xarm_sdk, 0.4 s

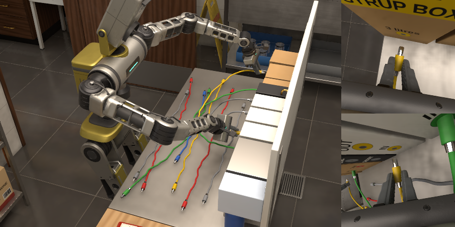R 508 127 68, 43 64 -64, 2 -71 -71, 14. L 501 615 88, 37 18 -91, -3 -98 -21, 14. Base. Camera 812 -1283 1297, -31 72 -62, 93 36 -4
right.set_servo_cartesian([508.5, 127.0, 68.0, -132.0, -18.3, -17.7])
right.set_gripper_position(107)
left.set_servo_cartesian([501.4, 614.9, 87.5, -167.0, -20.8, -6.4])
left.set_gripper_position(110)
base.move(0.0, 0.0, 0.0)

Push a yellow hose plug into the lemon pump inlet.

right.set_servo_cartesian([516.6, 137.2, 58.7, -132.1, -18.2, -18.2])
right.set_gripper_position(3)
left.set_servo_cartesian([507.1, 618.1, 73.3, -167.0, -20.8, -6.9])
left.set_gripper_position(3)
base.move(0.1, 0.0, 0.0)
